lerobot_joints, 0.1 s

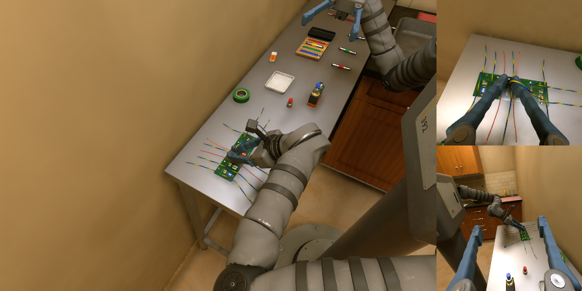R joints -4 34 50 119 -90 123 -88, 318 -348 1137, 27 96 -7, 96 -27 5, 124. L joints 67 22 -96 124 53 -110 -54, 489 -26 895, 71 -17 -68, -23 -97 0, 9. Camera 364 403 1539, 23 -55 -80, -94 -33 -4
{"right_j1.pos": -4.5, "right_j2.pos": 34.5, "right_j3.pos": 50.4, "right_j4.pos": 119.0, "right_j5.pos": -90.4, "right_j6.pos": 122.8, "right_j7.pos": -87.9, "right_grip.pos": 100, "left_j1.pos": 66.9, "left_j2.pos": 21.6, "left_j3.pos": -95.9, "left_j4.pos": 124.1, "left_j5.pos": 52.6, "left_j6.pos": -110.0, "left_j7.pos": -54.4, "left_grip.pos": 7}

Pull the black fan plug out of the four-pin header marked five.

{"right_j1.pos": -4.5, "right_j2.pos": 34.5, "right_j3.pos": 50.4, "right_j4.pos": 119.0, "right_j5.pos": -90.4, "right_j6.pos": 122.8, "right_j7.pos": -87.9, "right_grip.pos": 100, "left_j1.pos": 66.4, "left_j2.pos": 21.6, "left_j3.pos": -96.4, "left_j4.pos": 123.7, "left_j5.pos": 51.6, "left_j6.pos": -109.4, "left_j7.pos": -54.5, "left_grip.pos": 4}
